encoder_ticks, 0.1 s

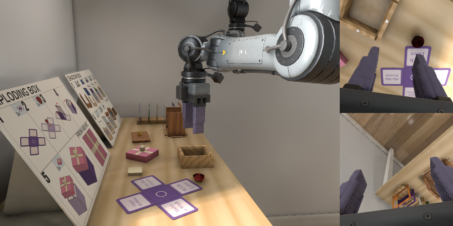R joints -42 123 9 129 -46 -2 143, 328 -375 1069, 0 0 -100, 0 100 0, 94. L joints -8 15 -42 112 44 -98 51, 297 119 899, 0 0 -100, -79 62 0, 50. Torso joints 669. Base. Camera 3 779 1090, 48 -85 -21, -87 -49 0
1572,3447,2153,3517,1520,2025,3679,94,1953,2222,1572,3324,2554,932,2633,50,669,0,0,2048

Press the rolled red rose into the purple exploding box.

1572,3447,2153,3517,1520,2024,3679,94,1864,2183,1652,3302,2580,1020,2590,50,669,0,0,2048
